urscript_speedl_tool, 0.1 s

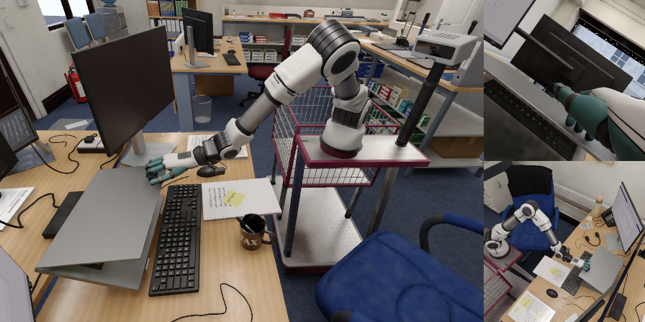R -227 528 574, -51 85 -13, -83 -53 -20, 0, tips 64 95 80, 23 79 105, 5 84 111, -13 78 106. Camera 705, 2 60 80, 100 -4 0

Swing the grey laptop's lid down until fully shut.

speedl(in_tool([-0.004, -0.088, 0.166, 0.03, -0.02, -0.01]), a=5)
rq_move(255)
set_thumb([0.000, 0.000, 0.000])
set_index([0.000, 0.000, 0.000])
set_middle([0.000, 0.000, 0.000])
set_ring([0.000, 0.000, 0.000])
